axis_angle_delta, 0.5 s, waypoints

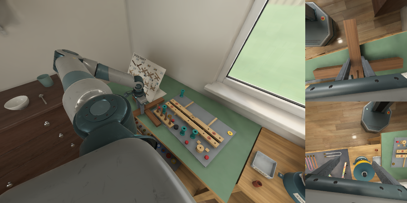R 604 -302 391, 0 0 -100, 0 100 0, 128. L 273 608 26, 0 0 -100, -12 99 0, 39. Base. Head 62 45. Camera 92 73 689, 33 62 -71, 88 -47 0

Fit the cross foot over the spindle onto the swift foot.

right position: 0.0 0.0 0.0; rotation: 0.66 -0.74 0.08 0.1
left position: 0.1 -0.1 -0.1; rotation: -0.11 -0.99 -0.10 0.1; gripper: 2.8
base: 0.0 0.0 0.0
